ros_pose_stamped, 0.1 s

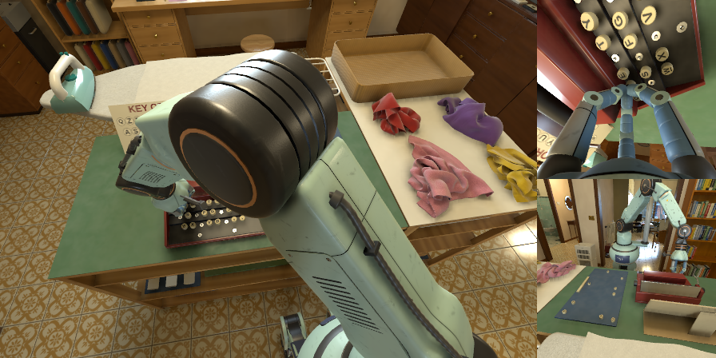R 406 399 902, 28 0 -96, -49 86 -14, 0, tips 0 -7 148, 7 4 148, -8 5 147. Base. Head -8 56. Camera 42 200 1515, 55 -8 -83, -14 -99 0
pose: {position: {x: 0.4061, y: 0.3985, z: 0.9023}, orientation: {x: -0.260, y: 0.955, z: -0.038, w: 0.138}}
gripper: {position: 0.0002}
thumb: {thumb_x: 0.0000, thumb_y: -0.0067, thumb_z: 0.1477}
index: {index_x: 0.0071, index_y: 0.0043, index_z: 0.1476}
middle: {middle_x: -0.0079, middle_y: 0.0051, middle_z: 0.1473}
base: {forward: 0.0000, left: 0.0000, turn_left: 0.000}
head: {pan: -0.138, tilt: 0.980}

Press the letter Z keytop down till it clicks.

pose: {position: {x: 0.4062, y: 0.3985, z: 0.8943}, orientation: {x: -0.260, y: 0.954, z: -0.040, w: 0.142}}
gripper: {position: 0.0005}
thumb: {thumb_x: 0.0000, thumb_y: -0.0027, thumb_z: 0.1457}
index: {index_x: 0.0031, index_y: 0.0013, index_z: 0.1456}
middle: {middle_x: -0.0037, middle_y: 0.0022, middle_z: 0.1458}
base: {forward: 0.0002, left: 0.0001, turn_left: 0.000}
head: {pan: -0.138, tilt: 0.978}
